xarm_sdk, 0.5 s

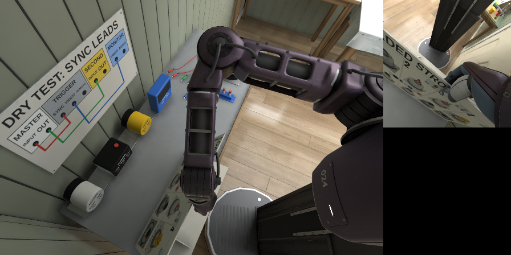R 385 -12 1031, 46 -18 -87, -81 31 -49, 0, tips 13 31 104, 19 40 103, 5 41 103, -8 36 47, -18 35 43. Base. Camera 410 116 1644, 1 -49 -87, -99 -10 5
arm.set_servo_cartesian([385.3, -12.0, 1031.3, -150.3, 0.0, -110.9])
arm.set_gripper_position(0)
arm.move_thumb(12.5, 31.1, 103.5)
arm.move_index(19.3, 40.3, 103.3)
arm.move_middle(5.2, 40.6, 102.9)
arm.move_ring(-8.2, 36.0, 47.1)
arm.move_little(-18.3, 35.0, 42.6)
base.move(0.0, 0.0, 0.0)

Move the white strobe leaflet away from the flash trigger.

arm.set_servo_cartesian([385.1, -12.0, 1029.2, -150.3, 0.0, -110.9])
arm.set_gripper_position(257)
arm.move_thumb(12.5, 13.8, 104.1)
arm.move_index(20.4, 60.4, 105.3)
arm.move_middle(5.9, 61.6, 104.8)
arm.move_ring(-8.2, 36.0, 48.1)
arm.move_little(-18.3, 34.0, 45.6)
base.move(0.0, -0.1, 0.0)
